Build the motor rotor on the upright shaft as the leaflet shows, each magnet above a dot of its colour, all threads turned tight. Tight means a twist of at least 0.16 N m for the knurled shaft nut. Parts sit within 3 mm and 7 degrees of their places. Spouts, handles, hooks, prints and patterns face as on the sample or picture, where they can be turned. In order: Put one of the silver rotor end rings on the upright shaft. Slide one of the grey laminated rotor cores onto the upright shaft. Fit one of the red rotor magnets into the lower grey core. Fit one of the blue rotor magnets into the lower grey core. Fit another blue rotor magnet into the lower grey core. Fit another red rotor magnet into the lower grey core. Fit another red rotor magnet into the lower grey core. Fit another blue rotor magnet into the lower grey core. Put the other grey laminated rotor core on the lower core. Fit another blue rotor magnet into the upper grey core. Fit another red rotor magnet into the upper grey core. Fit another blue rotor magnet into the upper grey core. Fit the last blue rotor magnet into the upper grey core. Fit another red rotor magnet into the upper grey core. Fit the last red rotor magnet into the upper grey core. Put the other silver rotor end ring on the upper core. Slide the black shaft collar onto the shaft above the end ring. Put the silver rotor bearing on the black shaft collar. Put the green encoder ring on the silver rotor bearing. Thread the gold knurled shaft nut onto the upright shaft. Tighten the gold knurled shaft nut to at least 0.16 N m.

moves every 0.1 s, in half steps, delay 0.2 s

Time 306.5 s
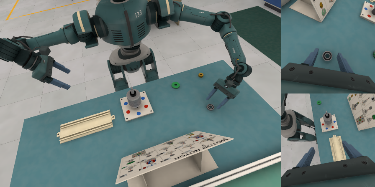C552 R408613362548586515529501404091e339597407 L576682364446577466447500585062e595615453

L494534501
L496536501
L496532501
L498524500
hold
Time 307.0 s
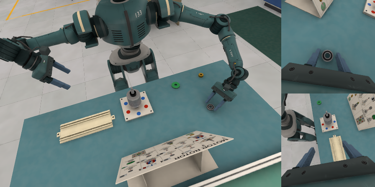C552 R408613362548586515529501404091e339597407 L575691365446577467447500585052e594619452

L500504500
L500500500500500500460
L500500500500500500460
L500500500500500500460
L500500500500500500460
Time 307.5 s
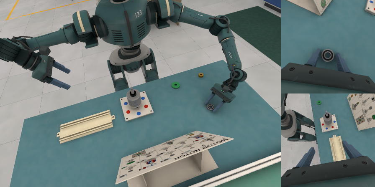C552 R408613362548586515529501404091e339597407 L575692365446577466447500585038e593620451

L500500500500500500464
hold
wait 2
L498480500
L494458501
L478436501
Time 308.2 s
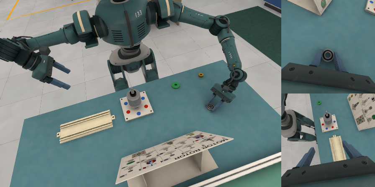C552 R408613362548586515529501404091e339597407 L574691365446577466447500585036e594619452

L456422505
L434426506
L416436508e508472515
L403448509e505474503
L399456508500500502500
